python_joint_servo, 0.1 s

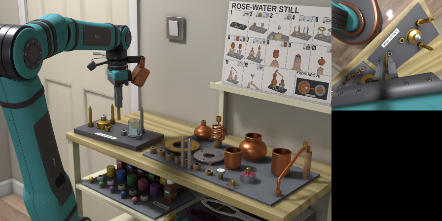R joints -33 -21 121 -1 81 52, 377 205 141, 0 -1 -100, 31 95 -1, 9. Camera -443 -1133 598, 58 76 -29, 80 -61 0
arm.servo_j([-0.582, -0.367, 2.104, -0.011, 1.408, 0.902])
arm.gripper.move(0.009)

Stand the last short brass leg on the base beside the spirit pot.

arm.servo_j([-0.702, -0.312, 2.091, 0.000, 1.366, 1.021])
arm.gripper.move(0.000)
